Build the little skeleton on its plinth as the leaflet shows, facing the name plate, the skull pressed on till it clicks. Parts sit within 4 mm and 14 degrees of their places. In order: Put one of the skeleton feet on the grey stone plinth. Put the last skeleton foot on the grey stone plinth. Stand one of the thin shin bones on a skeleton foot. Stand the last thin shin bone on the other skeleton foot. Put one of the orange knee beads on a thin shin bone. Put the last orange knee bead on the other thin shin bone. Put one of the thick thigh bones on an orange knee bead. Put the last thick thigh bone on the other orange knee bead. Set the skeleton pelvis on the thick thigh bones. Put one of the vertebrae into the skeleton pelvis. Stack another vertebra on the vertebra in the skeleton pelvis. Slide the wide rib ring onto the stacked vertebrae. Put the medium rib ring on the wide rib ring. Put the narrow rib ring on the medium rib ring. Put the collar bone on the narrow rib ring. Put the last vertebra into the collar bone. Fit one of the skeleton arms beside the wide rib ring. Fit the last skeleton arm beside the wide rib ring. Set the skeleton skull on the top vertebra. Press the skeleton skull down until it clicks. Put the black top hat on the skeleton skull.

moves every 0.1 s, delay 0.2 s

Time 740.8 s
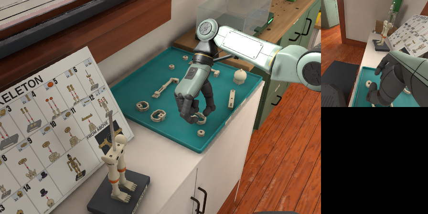C538 R531661436524593472426499433015t522532628i523580630m508552589r486548579e593596413

R501506500r500500501
R500502499500499500500
hold
hold
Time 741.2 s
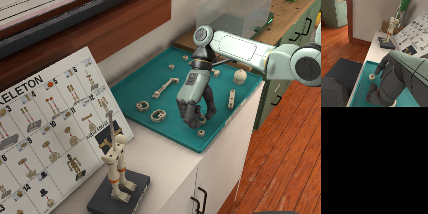C538 R532665437526593474430500429018t522530629i523582631m508552590r486548580e591596415

R498502495
R497505489
R496509487501500500500
R496512489
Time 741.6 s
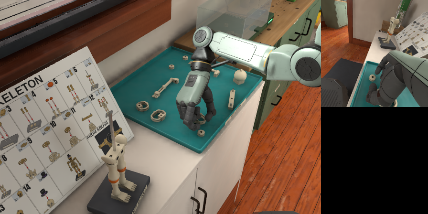C538 R531666434527593474430500428018t522530629i523582631m508552590r486548580e591596414

R498512494
R500510499
hold
R500501500
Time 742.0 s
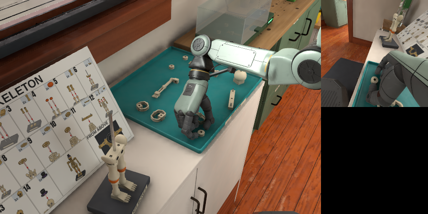C538 R530671431527593474430500428018t522530629i523582631m508552590r486548580e591596413

hold
hold
Rt500502500i500498500
Rt500505500i501494500
hold
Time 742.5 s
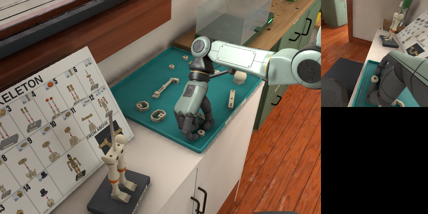C538 R530671431526593474430500429018t522530629i523582631m508552590r486548580e591596413

Ri501494500
Rt500502500i501494500
Ri501495500
Rt500502500i500497500
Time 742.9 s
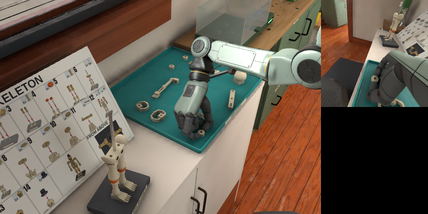C538 R530671431526593474430500429010t522535629i524575631m508552590r486548580e591596413

Rt500500499i500498498m500500499r500500499
Rt500502498i500497497m500500496r500500497
Ri501496497r500500496
R500499500t501504499i501496499m500500496
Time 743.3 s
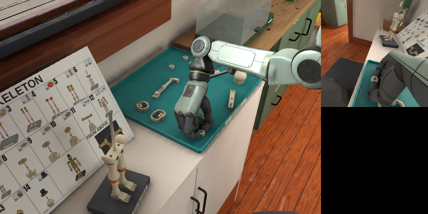C538 R530671431526593474430500429008t522535629i524573631m508552589r486548579e591596413

R500495500t500503499m500500496r500500497
R500490500m500500496r500500497
R500486500m500500496r500500497
R500483500i500495498m500500496r500501497
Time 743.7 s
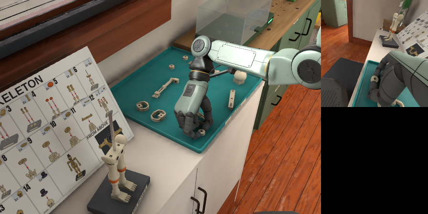C538 R530670431527593474430500429007t523536628i524572631m508552584r486548575e592596412

R500485500m500500496r500501497
R500490500
R500495500m500501497r500501497
hold
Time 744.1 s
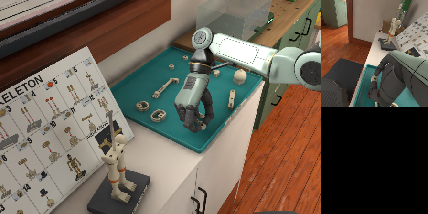C538 R530663431526593475430500429007t523537628i524572631m508552579r486549571e593597411

hold
R498494499500501499500m500501499r500501498
R496486497500503500500
R492479493500505500500
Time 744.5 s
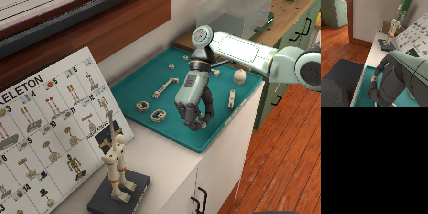C538 R530662431527593474430500429007t523537628i524572631m508553577r486550569e593597411

R487473488500506500500
R480468484500508500500
R476465480499509501500
R473464478499510501500
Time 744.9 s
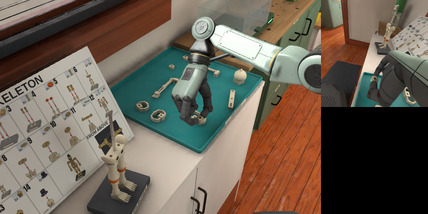C538 R525652427524593473424501435008t523537628i524572631m508554576r486551567e594597408

R472465477500510500500
R472465476500510501500
R471466476499510501500
R471467476499510501500
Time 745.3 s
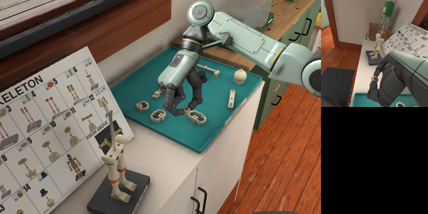C538 R513636417520593470415501447008t523537628i524572631m508554576r486551567e594598405

R471467476499510501500
R470468475499511501500
R469469475499511501500
R469469475500510501500
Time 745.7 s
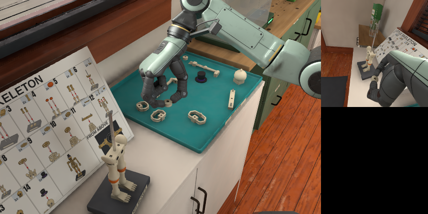C538 R500621406514593467408500460008t523537628i524572631m508554576r486551567e590597405

R469470474500510501500
R469472474500510501500
R470475474500509501500
R473480477500508501500
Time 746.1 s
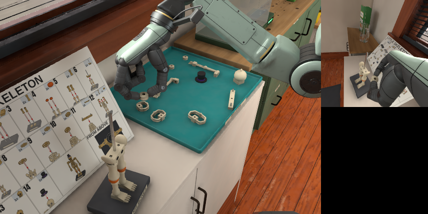C538 R486607394508594466403499475008t523537628i524572631m508554576r486551567e581595404

R477486481499507501500
R484495487499505501500
R491502492500503501500
R496502496
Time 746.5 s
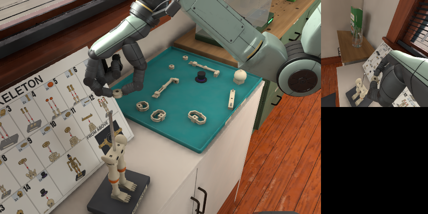C538 R475600385504593465401499487008t523537628i524572631m508554576r486551567e574593402

R499501499
hold
hold
R501500494
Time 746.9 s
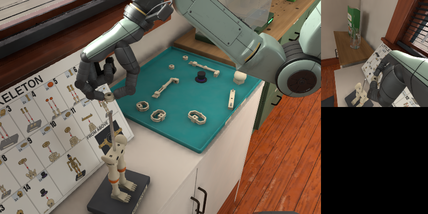C538 R473601383503594465401498488008t523537628i524572631m508554576r486551567e574593402

R501501488
R501503486
R502504487
R501504491500500501500
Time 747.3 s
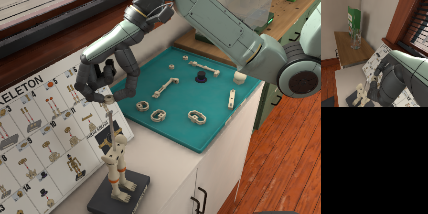C538 R473601380502594465401498488008t523537628i524572631m508554576r486551567e575594400

R500504496
R501504498500500500500
R501504499
R500504500
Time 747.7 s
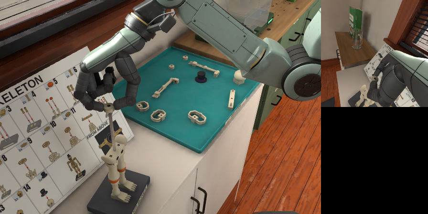C538 R473603377502594465401497488008t523537628i524572631m508554576r486551567e576594399

R499504501
R500504501
R500504500
hold
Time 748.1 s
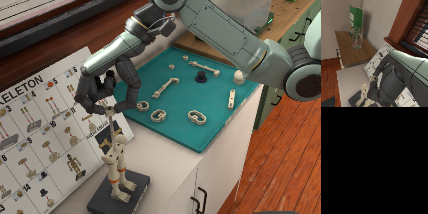C538 R473605377502594465401498488008t523537628i524572631m508554576r486551567e577594399

hold
hold
R500504500
R500509500
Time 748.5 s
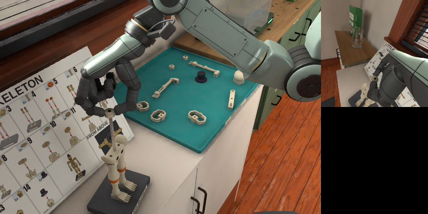C538 R473605376502594465401498488008t523537628i524572631m508554576r486551567e577594399

R501514500
R500518500
R500520500
R500520500
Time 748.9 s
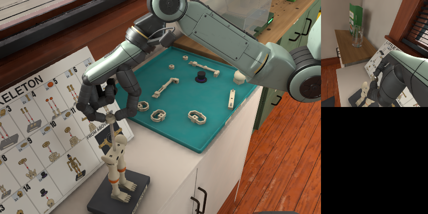C538 R473611376502594465401498488008t523537628i524572631m508554576r486551567e580595399

R500520500
R500521500
R500520500
R500520500
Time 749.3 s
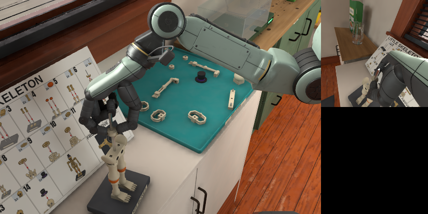C538 R473621376502594465401498488008t523537628i524572631m508554576r486551567e583596399

R500519500
R501517500
R501513501
R500508501
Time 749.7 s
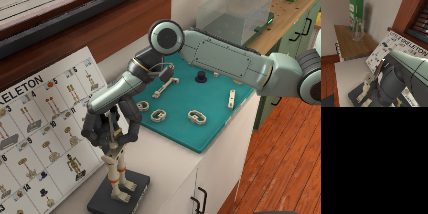C538 R473629376502594465401498488008t523537628i524572631m508554576r486551567e585596399

hold
hold
hold
hold
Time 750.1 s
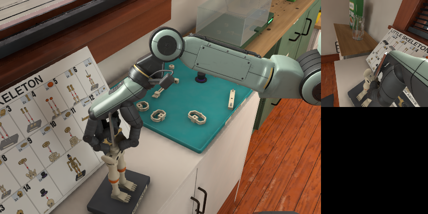C538 R473631377502594465401498488008t523537628i524572631m508554576r486551567e586597399

Rt499502499i501496498
R500499500t500501500i500499500
R500498500t500499500i500501500
R500498500
R500495502t500499500
R500490504t500499500i500501500
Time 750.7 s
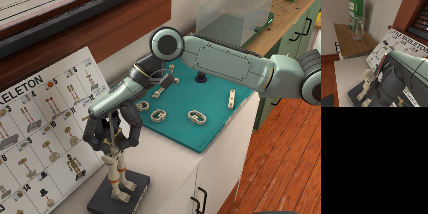C538 R473631377502594465401498488009t522536629i524574631m508554576r486551567e586596399

R500488505t500496500i499503499
R500488505t500493501i499509500m500499504r500499504
R500493503t500495500i499507500m500500507r500498507
Rt500499500m500500507r500498509
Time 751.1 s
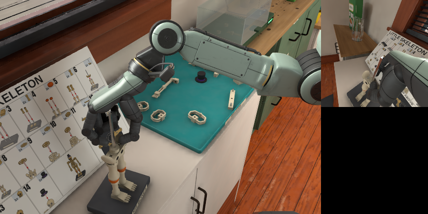C538 R473626378502594465401497489013t522533629i523576631m508554576r486551567e585596399

Rm500500507r500499507
Rm500499506r500499505
R500499501m500499505r500500503
R501496506500501500500i500501499m500499503r500500502
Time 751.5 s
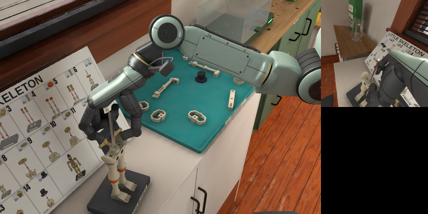C538 R473625379502594465401498488018t522530629i523582631m508553585r486549577e584596399

R503494512500503500500
R506496522500505500500t500499500m500500501
R509499531500507500500
R512501540500509500500
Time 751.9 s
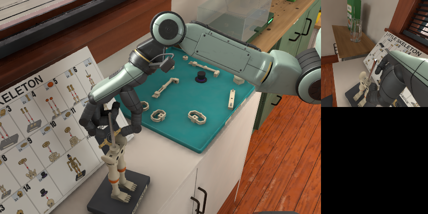C538 R474624383501594465400497492018t522531629i523583630m508552589r486549579e586596400

R514505546500510500500
R515508548500510500500
R515509548500511499500
R516510548500511499500
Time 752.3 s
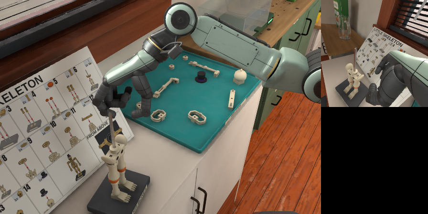C538 R479625401495593465400497506019t522530629i523583630m508552589r486549579e592598402

R516510548500511500500
R515512548500511500500
R515512548501511499500
R515512548501510499500
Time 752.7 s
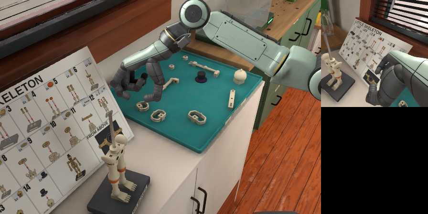C538 R486629423490593465403498522019t522530629i523583630m508552589r486549579e597598402

R515513547500510500500
R515514547500511500500
R515513548501511499500
R514513548501511499500
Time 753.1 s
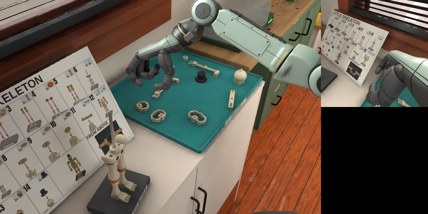C538 R492635444484593466407498538019t522530629i523583630m508552589r486549579e598598404

R514514547500511500500
R515515547500511500500
R514515547501511499500
R514515547501511499500
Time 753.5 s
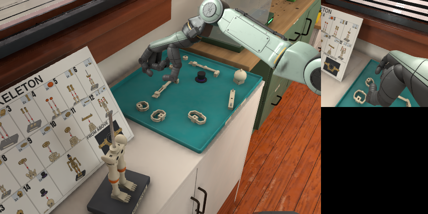C538 R499641465479592468415499552019t522530629i523583630m508552589r486549579e596597409

R514515547501511499500
R514516546501511500500
R514516546501511500500
R514517546500511499500
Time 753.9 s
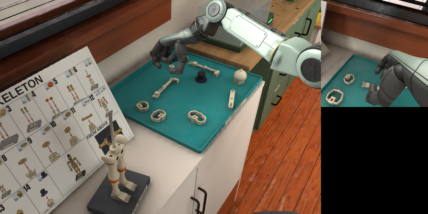C538 R505648486475593472425499566019t522530629i523583630m508552589r486549579e594596416

R514517546500511499500
R513518545501511499500
R512519543501511500500
R509518536501509500500
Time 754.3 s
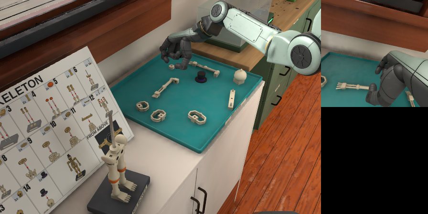C538 R511655507471592476436500577019t522530629i523583630m508552589r486549579e591593427

R507516528501508499500
R503512519501506499500
R501509510
R500505504501501500500
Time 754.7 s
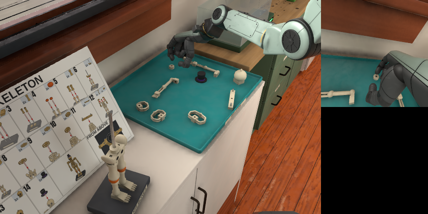C538 R515663522468592479447501585019t522530629i523583630m508553589r486549579e588589436

hold
hold
hold
R494502503
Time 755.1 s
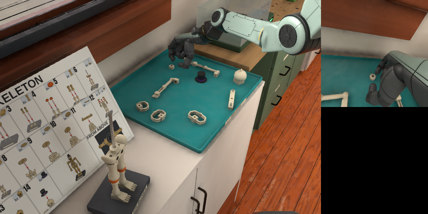C538 R515665524467593481449500586019t522530629i523583630m508553589r486549579e588589437

R490505507500501499500
R489509508
R490513506
R494512503
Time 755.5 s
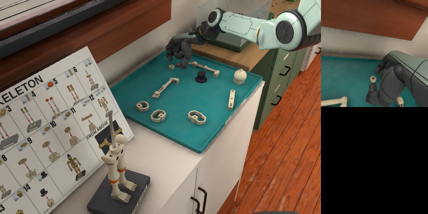C538 R511667526468593481449500586019t522530629i523583630m508553589r486549579e585586441

R499509501
R501506500
hold
hold
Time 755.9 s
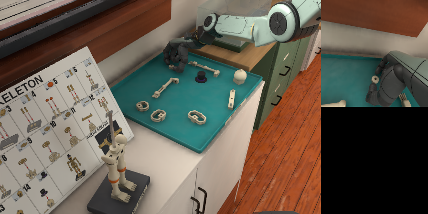C538 R510672527468593481449500586019t522530629i523583630m508553589r486549579e582584445

Rt500502500i500499500
Rt500505500i501496500
hold
Ri501496500
Rt500502500i500496501
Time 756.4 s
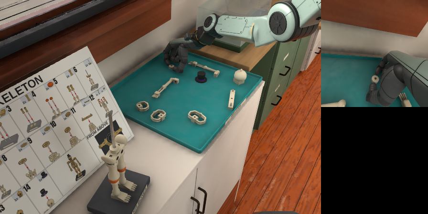C538 R510672527468593481449500586014t522533629i523580630m508553589r486549579e582584445

Ri500496501
Rt500502500i500495500
Rt500503500i501495500
Rt500503500i501495500
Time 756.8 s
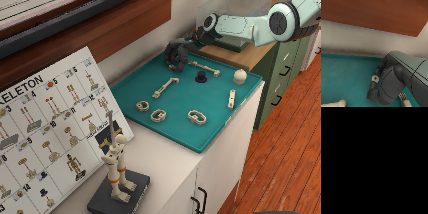C538 R510672527468593481449500586009t522536629i524575631m508552589r486549579e582584444

Rt500500499i500499499
Rt500502498i500497497m500500497r500500497
Rt500503498i500497497m500499496
R500499500t501505498i501496498r500500496
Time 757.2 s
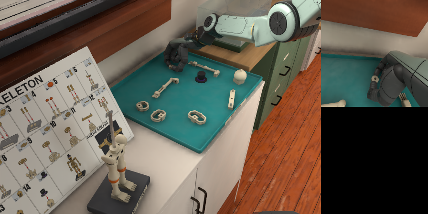C538 R510672527468593481449500586008t522536628i524573630m508553589r486549579e582584444

R500494500m500500496r500500497
R500490500m500500496r500500497
R500486499t500503499m500500496r500500497
R500483499m500500496r500501497
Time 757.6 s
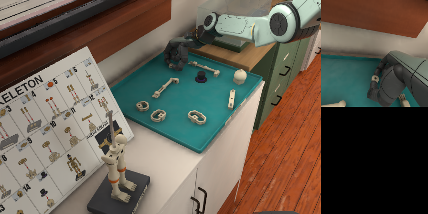C538 R510669527468593481449500586007t523537628i524573630m508552583r487549574e583585443

R500485500
R500490500m500500496r500501497
hold
R500499500m500501497r500501497
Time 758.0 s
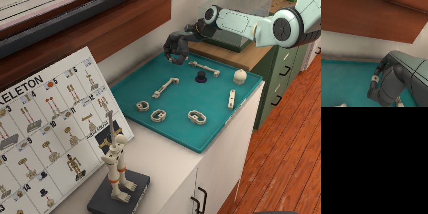C538 R510663527468593481449500586007t523537628i524573630m508552579r486550571e584586441

hold
hold
R499494496500499500500m500501499r500501499
R498487491500498500500
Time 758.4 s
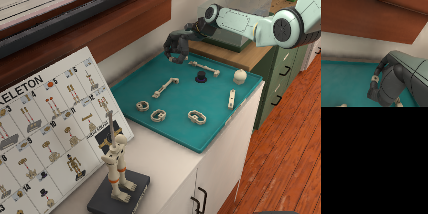C538 R510663527468593481449500586007t523537628i524573630m508553576r486551568e584586441

R496482482500498500500
R494478472500497500500
R492476463500496500500
R491474457500495501500
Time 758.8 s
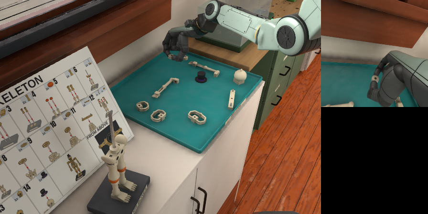C538 R508655519469593480447500585007t523537628i524573630m508554576r486552568e587590433

R490475454499494501500
R490476453499494500500
R490477452499495500500
R490478451499495500500
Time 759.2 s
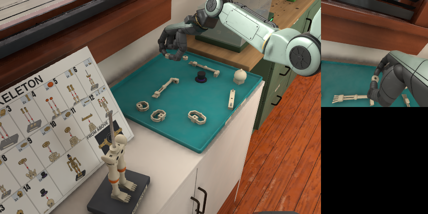C538 R505644500470593479440499580007t523537628i524573630m508554576r486552568e592595419

R490478452499494500500
R490478452499494500500
R489479451499494500500
R489479451499494500500
